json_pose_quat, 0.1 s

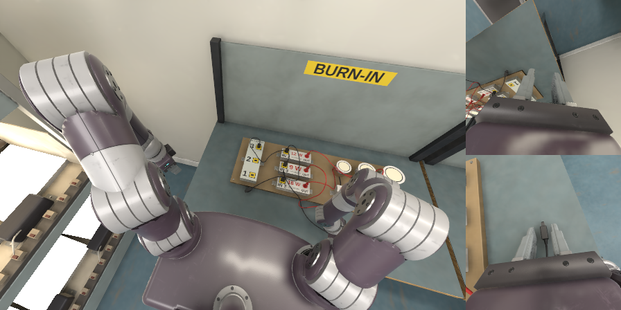R 251 -421 29, -8 -68 -73, -99 11 0, 32. L 287 329 264, 17 -12 -98, 57 82 0, 36. Base. Camera 9 18 889, 52 14 -84, 25 -97 0
{"right": {"position": [0.251, -0.421, 0.029], "rotation": [0.272, 0.620, -0.695, 0.243], "gripper": 0.032}, "left": {"position": [0.287, 0.329, 0.264], "rotation": [0.100, 0.299, 0.948, -0.030], "gripper": 0.036}, "base": [0.000, 0.000, 0.000]}

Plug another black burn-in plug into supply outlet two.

{"right": {"position": [0.251, -0.419, 0.022], "rotation": [0.283, 0.627, -0.678, 0.259]}}
